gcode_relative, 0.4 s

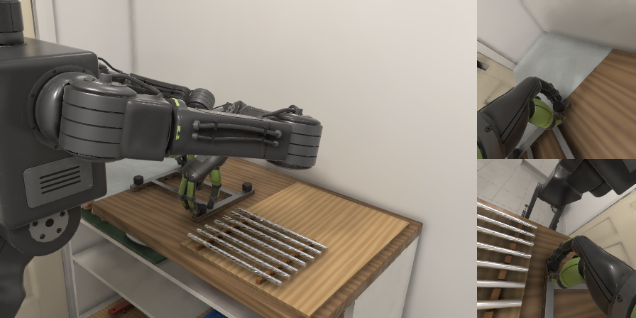R 384 -78 35, 0 0 -100, -94 34 0, 25, tips 15 26 125, 24 65 126, 6 68 126, -10 40 65, -21 39 59. L 551 153 32, -1 0 -100, -26 -97 1, 25, tips 15 -26 125, 24 -67 126, 6 -67 126, -10 -40 66, -21 -39 59. Base. Camera -284 -731 524, 72 59 -37, 65 -76 4

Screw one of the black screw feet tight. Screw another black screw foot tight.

T1 G91 G1 X0.2 Y0.3 Z0.3 A-0.1 B0.1 C-3.2 S4.6
T1 M100 (thumb) 0.6 14.2 -4.5
T1 M100 (index) -1.0 -9.5 -2.7
T1 M100 (middle) 0.0 -8.0 -3.2
T1 M100 (ring) 0.0 -0.1 -1.9
T1 M100 (little) 0.6 0.2 -1.8
T2 G91 G1 X-0.3 Y0.4 Z0.4 A-0.2 B-0.1 C-3.9 S3.4
T2 M100 (thumb) 2.3 -19.5 -5.8
T2 M100 (index) -0.8 9.9 -2.8
T2 M100 (middle) 0.0 9.7 -4.0
T2 M100 (ring) 0.0 0.0 -2.8
T2 M100 (little) 0.0 0.1 -2.9
